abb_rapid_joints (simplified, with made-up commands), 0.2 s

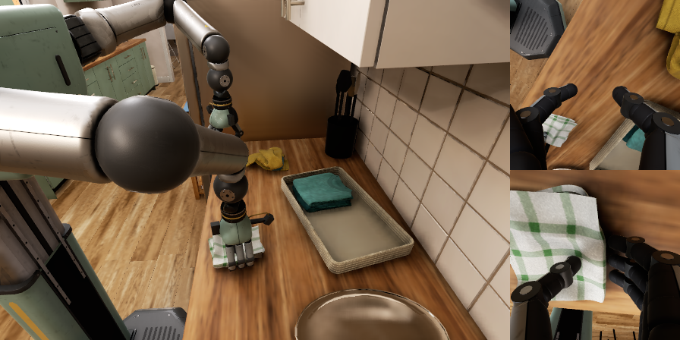R joints 87 12 -121 93 -58 -4 -112, 469 -45 936, -1 0 -100, 23 -97 0, 30, tips 0 -25 145, 23 23 147, 0 23 147, -23 23 147. L joints 112 56 -126 122 -68 1 6, 433 296 1079, -1 0 -100, 83 55 -1, 39, tips 0 29 145, 23 -103 129, 0 -28 146, -23 -100 131. Torso joints 917. Base. Camera 524 -529 1524, 0 84 -55, 100 -3 -4
T_ROB_R: MoveAbsJ [86.9,11.8,-121.1,92.9,-58.4,-4.4,-112.3], v10, fine, tool0;
T_ROB_R: g_MoveTo 30.3;
T_ROB_R: Set_thumb [0.0,-24.9,144.9];
T_ROB_R: Set_index [23.0,23.0,146.6];
T_ROB_R: Set_middle [0.0,23.1,146.5];
T_ROB_R: Set_ring [-23.0,23.0,146.6];
T_ROB_L: MoveAbsJ [111.7,55.8,-126.4,121.6,-68.5,1.2,5.6], v10, fine, tool0;
T_ROB_L: g_MoveTo 39.5;
T_ROB_L: Set_thumb [0.0,29.4,144.8];
T_ROB_L: Set_index [23.0,-102.9,128.9];
T_ROB_L: Set_middle [0.0,-27.8,146.4];
T_ROB_L: Set_ring [-23.0,-100.4,131.2];
Set_torso [916.9];
Set_base [0.0,0.0,0.0];

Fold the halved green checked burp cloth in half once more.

T_ROB_R: MoveAbsJ [86.2,11.5,-121.4,91.9,-57.9,-4.6,-112.9], v40, fine, tool0;
T_ROB_R: g_MoveTo 30.7;
T_ROB_R: Set_thumb [0.0,-25.1,145.0];
T_ROB_R: Set_index [23.0,23.4,146.7];
T_ROB_R: Set_middle [0.0,23.5,146.6];
T_ROB_R: Set_ring [-23.0,23.4,146.7];
T_ROB_L: g_MoveTo 39.7;
T_ROB_L: Set_thumb [0.0,30.1,144.7];
T_ROB_L: Set_index [23.0,-102.9,129.0];
T_ROB_L: Set_middle [0.0,-28.1,146.6];
T_ROB_L: Set_ring [-23.0,-103.2,128.9];
